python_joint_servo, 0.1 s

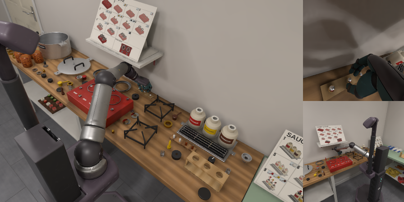R joints -34 63 -5 48 -43 69 98, 706 240 29, 8 -10 -99, 64 -76 13, 25, tips 15 27 124, 24 66 125, 6 67 125, -10 40 66, -22 39 59. Torso joints 616. Base. Camera -200 -519 942, 60 46 -65, 64 -77 5
arm.servo_j([-0.586, 1.094, -0.081, 0.830, -0.753, 1.205, 1.705])
arm.gripper.move(0.025)
arm.move_thumb(0.015, 0.027, 0.124)
arm.move_index(0.024, 0.066, 0.125)
arm.move_middle(0.006, 0.067, 0.125)
arm.move_ring(-0.010, 0.040, 0.066)
arm.move_little(-0.022, 0.039, 0.059)
torso.move(0.616)
base.move(0.000, 0.000, 0.000)

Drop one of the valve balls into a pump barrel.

arm.servo_j([-0.526, 1.095, -0.021, 0.804, -0.684, 1.195, 1.635])
arm.gripper.move(0.016)
arm.move_thumb(0.015, 0.032, 0.124)
arm.move_index(0.024, 0.062, 0.125)
arm.move_middle(0.006, 0.063, 0.125)
arm.move_ring(-0.011, 0.040, 0.066)
arm.move_little(-0.021, 0.039, 0.059)
